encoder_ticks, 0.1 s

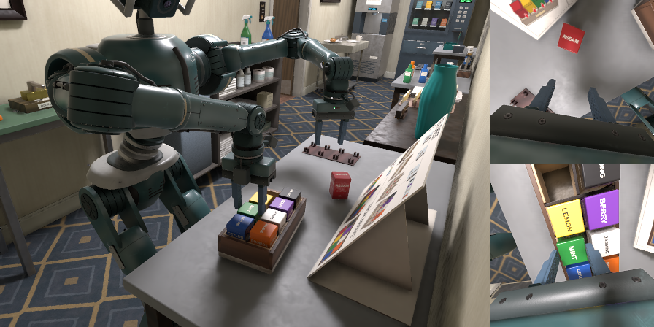R joints 103 27 -111 113 -88 71 -13, 394 -70 90, 6 0 -100, 99 13 6, 49. L joints 110 59 -110 106 -81 84 -6, 443 289 146, 0 0 -100, -77 -63 0, 59. Torso joints 355. Base. Camera 732 -622 516, -48 76 -44, 84 55 2
3226,2353,785,3336,1049,2860,1901,49,3296,2719,791,3256,1121,3005,1981,59,355,0,0,2048

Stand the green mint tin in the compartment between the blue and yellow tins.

3232,2356,790,3340,1056,2865,1899,49,3278,2699,802,3236,1117,3000,1848,64,355,0,0,2048
